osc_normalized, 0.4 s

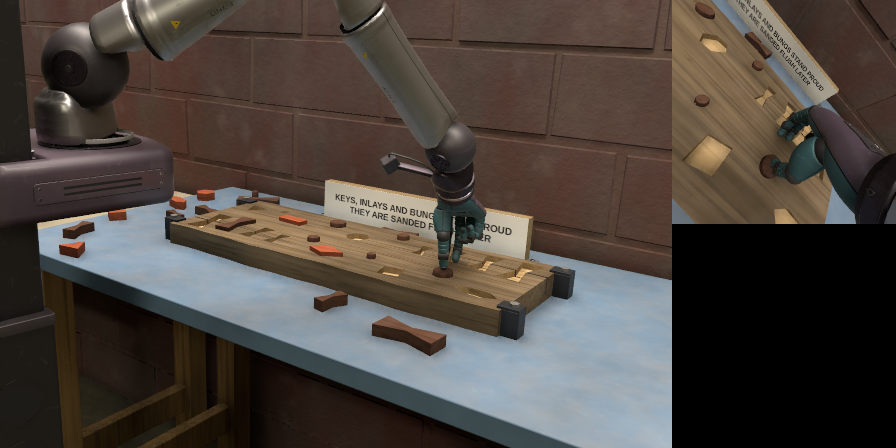R 565 -259 64, -1 -1 -100, 91 42 -2, 37, tips 15 21 123, 24 73 125, 6 73 125, -10 40 66, -22 39 59. Base. Camera -400 -976 444, 67 69 -27, 72 -69 3

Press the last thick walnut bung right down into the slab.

[-0.030, -0.024, 0.171, 0.000, 0.000, 0.000, 0.36, -0.002, 0.022, 0.003, 0.000, -0.034, 0.000, 0.000, -0.031, 0.000, 0.000, 0.000, 0.000, 0.000, 0.000, 0.000, 0.000, 0.000, 0.000]
